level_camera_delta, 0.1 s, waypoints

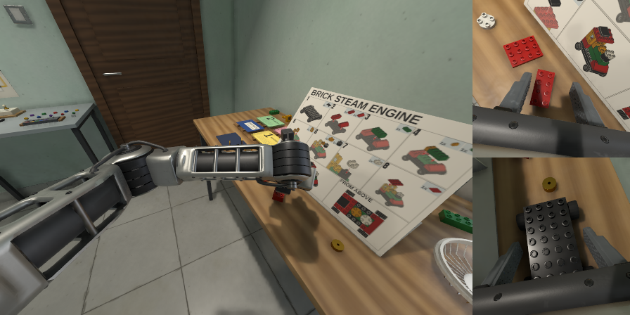R 513 351 409, -27 75 60, 91 0 41, 88. L 142 316 342, 25 76 61, 92 0 -38, 56. Base. Camera 1132, 0 57 82, 100 0 0

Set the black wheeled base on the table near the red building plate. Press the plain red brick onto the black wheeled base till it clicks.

R500503500500501500500 L493525507500502500500 B501500500
